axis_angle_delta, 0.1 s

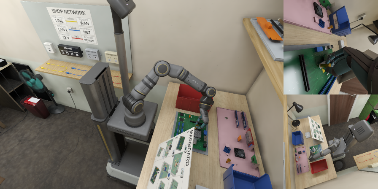R 462 46 68, -35 -16 -92, 41 -91 0, 7, tips 9 28 104, 20 45 103, 4 50 105. Base. Camera 313 -545 839, -25 68 -69, 95 32 -3

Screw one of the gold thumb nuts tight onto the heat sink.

position: 0.0 0.0 0.0; rotation: 0.00 0.05 -1.00 2.2; gripper: 0.0; thumb: 1.4 2.5 -1.2; index: -0.2 -0.7 -0.2; middle: 0.1 -1.4 -0.7
